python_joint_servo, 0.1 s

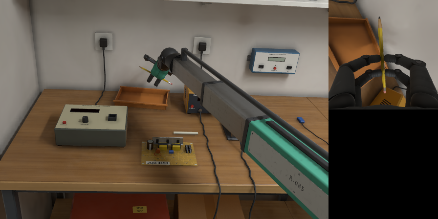R joints 71 232 232 -7 -41 44, 402 -1074 133, 18 -74 -65, -44 -65 62, 4, tips 18 -11 130, 18 9 130, -18 10 130, -18 -10 130. Torso joints 822. Camera 472 464 756, -7 -89 -46, -100 5 6
arm.servo_j([1.238, 0.232, 0.232, -0.117, -0.712, 0.769])
arm.gripper.move(0.004)
arm.move_thumb(0.018, -0.011, 0.130)
arm.move_index(0.018, 0.009, 0.130)
arm.move_middle(-0.018, 0.010, 0.130)
arm.move_ring(-0.018, -0.010, 0.130)
torso.move(0.822)

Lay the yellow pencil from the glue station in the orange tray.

arm.servo_j([1.222, 0.248, 0.248, -0.117, -0.850, 0.695])
arm.gripper.move(0.000)
arm.move_thumb(0.018, -0.010, 0.129)
arm.move_index(0.018, 0.007, 0.129)
arm.move_middle(-0.018, 0.006, 0.128)
arm.move_ring(-0.018, -0.007, 0.129)
